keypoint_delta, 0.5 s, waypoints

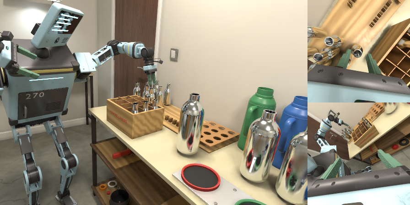R -466 150 803, 58 48 66, 43 50 -75, 110. L 15 315 1381, 23 96 -13, -46 -1 -89, 47. Base. Camera 542, 2 32 95, 100 -8 0

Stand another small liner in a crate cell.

R500500500 L500556501499501500499501500 B500500500
